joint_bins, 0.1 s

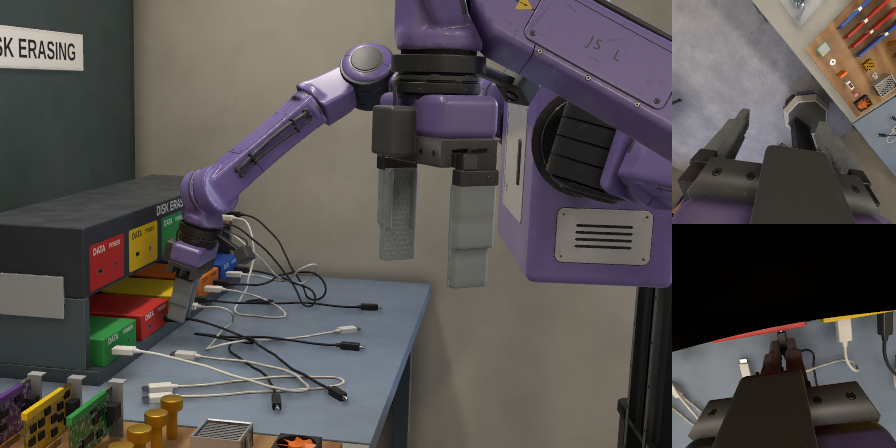R joints 109 22 36 77 -56 -50 62, 629 -215 911, 25 -3 -97, -11 -99 0, 11. L joints 104 118 106 121 -10 -160 104, 253 523 1161, 0 0 -100, 48 -88 0, 94. Torso joints 816. Base. Camera 281 1201 1292, 7 -99 -16, -100 -7 2

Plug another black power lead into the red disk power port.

127 128 129 125 130 127 126 0 128 128 128 128 128 128 128 255 128 128 128 128
